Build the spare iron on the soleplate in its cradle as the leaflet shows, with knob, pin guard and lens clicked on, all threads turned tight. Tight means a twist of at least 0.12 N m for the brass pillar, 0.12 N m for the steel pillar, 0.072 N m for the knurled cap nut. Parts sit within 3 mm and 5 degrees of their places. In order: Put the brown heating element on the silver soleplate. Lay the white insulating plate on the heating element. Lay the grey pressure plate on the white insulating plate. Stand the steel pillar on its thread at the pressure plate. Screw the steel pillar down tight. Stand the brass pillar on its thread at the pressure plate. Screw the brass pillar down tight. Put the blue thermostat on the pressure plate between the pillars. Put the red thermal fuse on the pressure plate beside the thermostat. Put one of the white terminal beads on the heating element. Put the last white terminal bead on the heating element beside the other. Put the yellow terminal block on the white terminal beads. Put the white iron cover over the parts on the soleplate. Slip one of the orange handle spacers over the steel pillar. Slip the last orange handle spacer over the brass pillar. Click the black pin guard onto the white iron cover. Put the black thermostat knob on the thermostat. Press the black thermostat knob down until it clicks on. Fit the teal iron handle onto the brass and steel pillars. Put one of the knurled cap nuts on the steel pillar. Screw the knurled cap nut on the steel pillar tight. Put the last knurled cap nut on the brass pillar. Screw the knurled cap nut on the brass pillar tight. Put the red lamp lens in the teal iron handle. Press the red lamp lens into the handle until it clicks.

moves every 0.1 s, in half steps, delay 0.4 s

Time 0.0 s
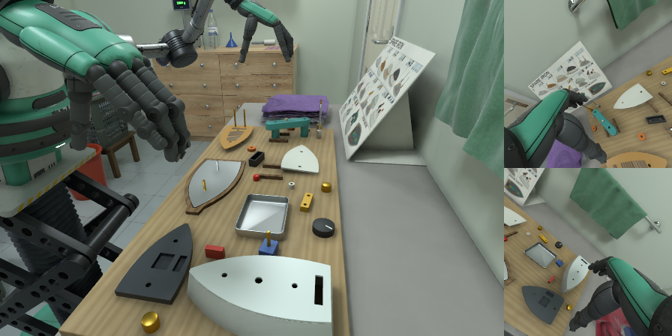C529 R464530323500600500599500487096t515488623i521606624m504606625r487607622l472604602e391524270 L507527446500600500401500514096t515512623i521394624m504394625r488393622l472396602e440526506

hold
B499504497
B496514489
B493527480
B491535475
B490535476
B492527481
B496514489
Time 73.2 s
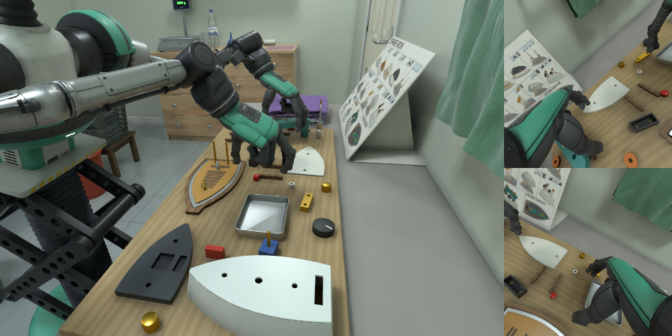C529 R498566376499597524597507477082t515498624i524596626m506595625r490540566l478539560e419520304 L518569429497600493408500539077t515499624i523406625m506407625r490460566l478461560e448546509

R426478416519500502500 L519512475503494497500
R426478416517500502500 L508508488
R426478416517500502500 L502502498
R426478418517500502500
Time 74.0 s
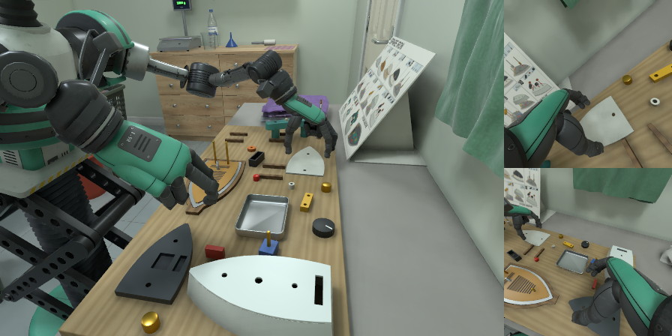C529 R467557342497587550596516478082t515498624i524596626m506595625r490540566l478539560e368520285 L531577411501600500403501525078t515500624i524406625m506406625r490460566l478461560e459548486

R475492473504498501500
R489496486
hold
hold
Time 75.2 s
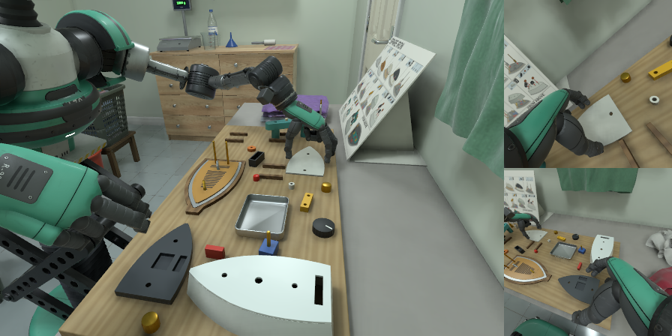C529 R451553324495580559596520480082t515498624i524596626m506595625r490540566l478539560e345517289 L531581410501600500403501525078t515500624i524406625m506406625r490460566l478461560e458550486

Lt500496500i500502500m500503500
Lt500494500i500505500m500505500
Lm500505500
Lt500493500i500505500m500505500
L500504502i500499500m500505500
Lt500493500m500505500
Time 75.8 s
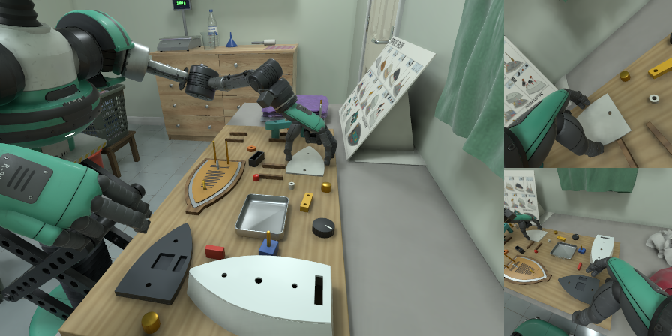C529 R451553324495580559596520480082t515498624i524596626m506595625r490540566l478539560e345517289 L531582410501600500403501525078t515500624i523406625m506407625r490460566l478461560e458550486

L500506500m500505500
Lt500493500m500505500
Li500503500m500502500
Lt501485500i500507500m500506499r500500498l501500498
Lt501477499i500511501m500510499r500500497
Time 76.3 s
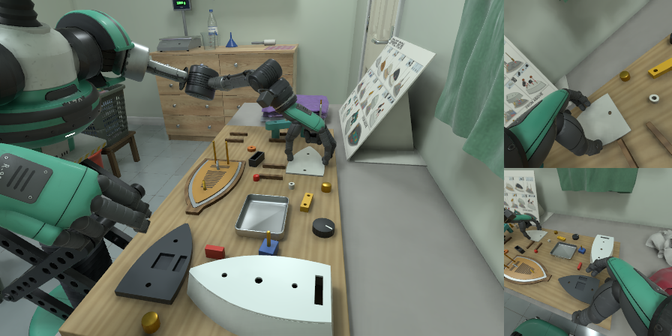C529 R451553324495580559596520480082t515498624i524596626m506595625r490540566l478539560e345517289 L531582410502600500403502525069t515495624i524409625m506413625r490460566l478461560e458550486

Lt501476498i499509500l501499497
Lr500500497
L500508502500502500500r500500497l501500497
Lr500500497l500500498
Li500507500r500500497l500500498
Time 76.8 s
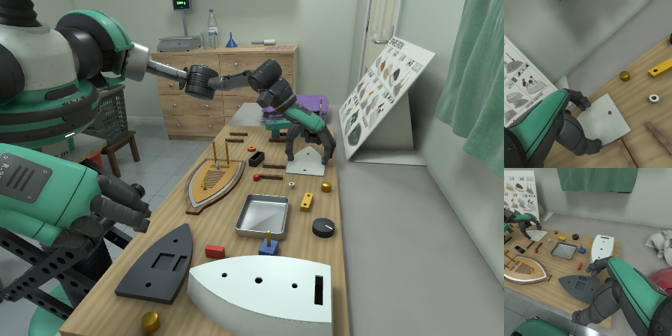C529 R451553324495580559596520480082t515498624i524596626m506595625r490540566l478539560e345517289 L531582410502600500403502525067t515494624i524412625m506412625r490460565l479461559e458550486

L502506500r500500497l500500498
hold
L502508500r500499498l500499498
hold
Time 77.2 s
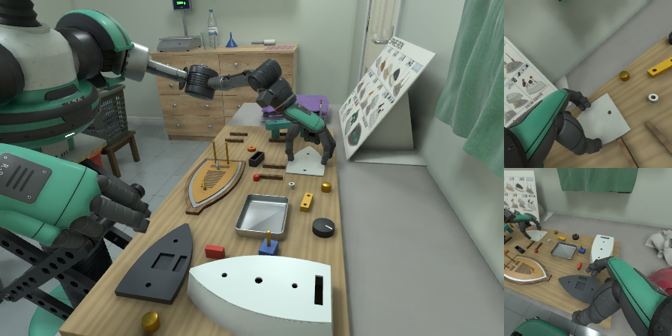C529 R451553324495580559596520480082t515498624i524596626m506595625r490540566l478539560e345517289 L530582410502600500403502526066t515493624i523413626m506412625r490460561l479460555e458550486

hold
Lm500511498r499499499l500499499
hold
hold
L500506502t502468496i499512500m500516498r500499499
Lt502466495i499513500m500517497
L502504500t502466494r500498499l500500499
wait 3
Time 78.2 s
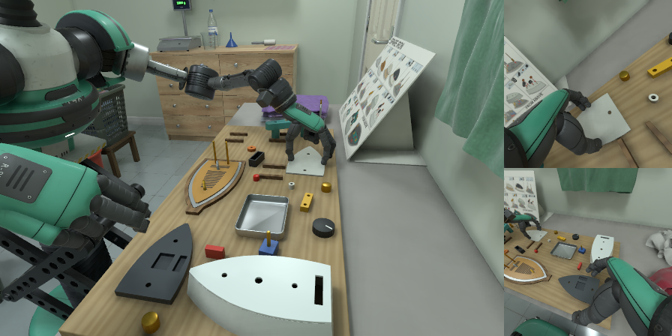C529 R451553324495580559596520480082t515498624i524596626m506595625r490540566l478539560e345517289 L531582410502600500403502526066t515493624i523413626m506412625r490458557l478458552e458550486

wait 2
L500500502
L500498502
L500496500
L500492500
L500490500
L500490500
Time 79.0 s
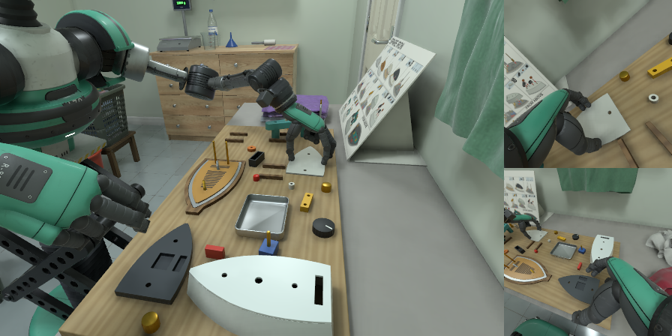C529 R451553324495580559596520480082t515498624i524596626m506595625r490540566l478539560e345517289 L531582410502600500403502526065t514492624i523413626m506411625r490457556l478458551e458550486

hold
hold
hold
L500492500
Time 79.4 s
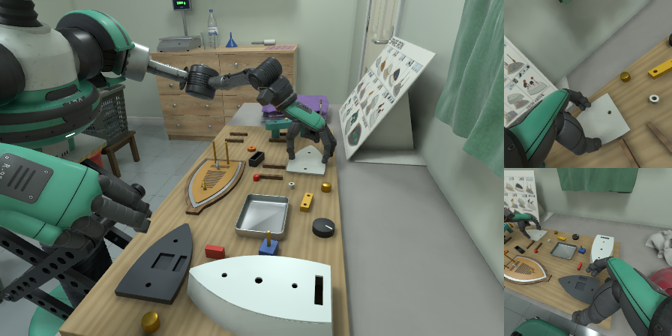C529 R451553324495580559596520480082t515498624i524596626m506595625r490540566l478539560e345517289 L531581410502600500403502526065t514492624i523413626m506411626r490457556l478458551e458550486

L500486500
L498476500500504500500
L496468499500512500500
L491462498500528500500
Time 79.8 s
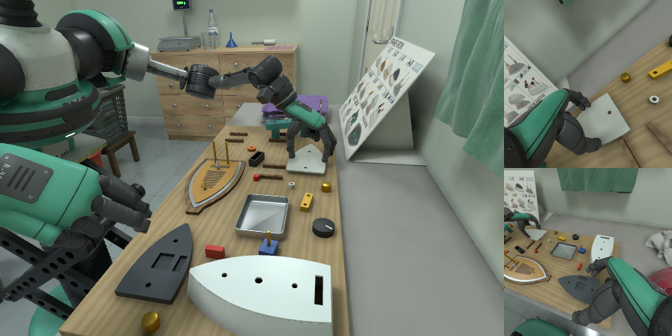C529 R451553324495580559596520480082t515498624i524596626m506595625r490540566l478539560e345517289 L531580410502600500403502526065t514492624i523413626m506411626r490457556l478458551e458550486

L482464494500542500500
L469472490500552500500
L458480487498558500500
L454486486498562500500
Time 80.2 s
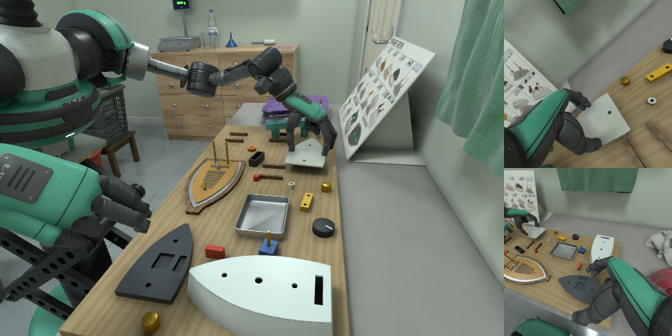C529 R451553324495580559596520480082t515498624i524596626m506595625r490540566l478539560e345517289 L530575410502600500405502532065t514492624i523413626m506411626r490457556l478458551e459548487

L454488486500564500500
L454488486500564500500
L456490487500562502500e502492502
L459490489500562502500
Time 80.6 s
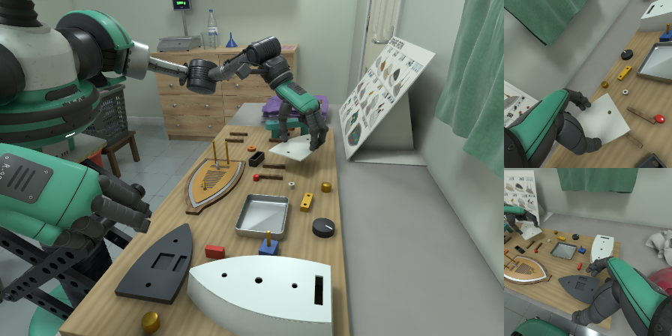C529 R451553324495580560596520480082t515498624i524596626m506595625r490540566l478539560e345517289 L523569408502600499426502567065t514492624i523413626m506411626r490457556l478458551e458546491

L461490488500564502500
L458490487498564502500
L458490487498562500500
L460492486500562500500
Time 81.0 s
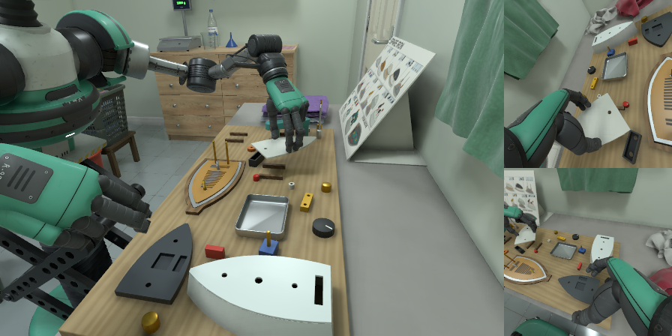C529 R451553324495580559596520480082t515498624i524596626m506595625r490540566l478539560e345517289 L513567405502600499464501593065t514492624i523413626m506411626r490457556l478458551e458546492

L460490486500564500500
L460490486500564500500
L458490487500562500500
L458490487500562502500
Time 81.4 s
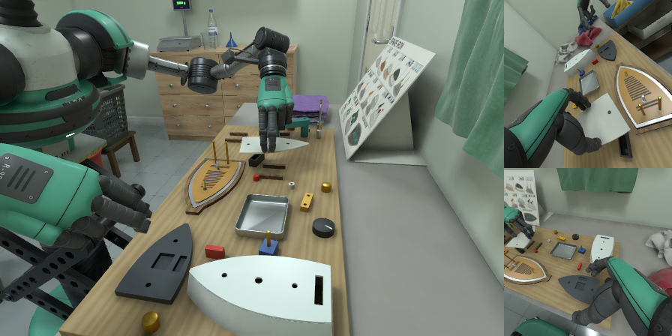C529 R451553324495580559596520480082t515498624i524596626m506595625r490540566l478539560e345517289 L504565402501600498510502599065t514492624i523413626m506411626r490457556l478458551e460545488

L461490488502562502500
L460490486502562500500e511478457
Re500508500 L458490485500564500500e513464466
L456488485500564500500e514452470
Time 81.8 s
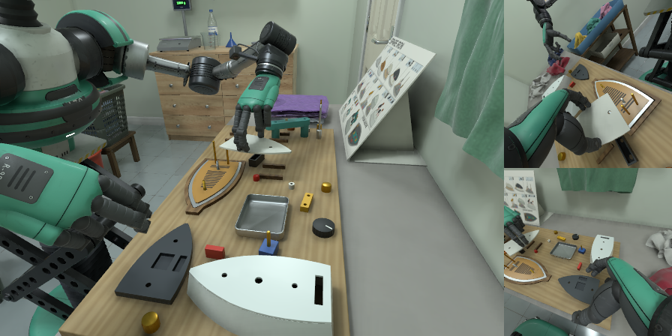C529 R451553324495580559596520480082t515498624i524596626m506595625r490540566l478539560e345517289 L496563399500600498555502584065t514492624i523413626m506411626r490457556l478458551e462544480

L456488487500562500500e514446470
L454488486500562500500e510444469
L451490484500562502500e507444466
L454502486500560502500e504448464
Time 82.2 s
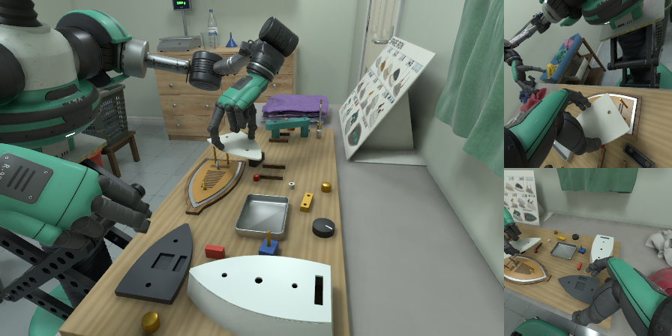C529 R451553324495580559596520480082t515498624i524596626m506595625r490540566l478539560e345518289 L487561396499600499587501549065t514492624i523413626m506411626r490457556l478458551e465539471

L462518488500556500500e501456467
L478538493500538500500e500470480
L491554498500518500500e501494487
L500552500500506500500e499512496
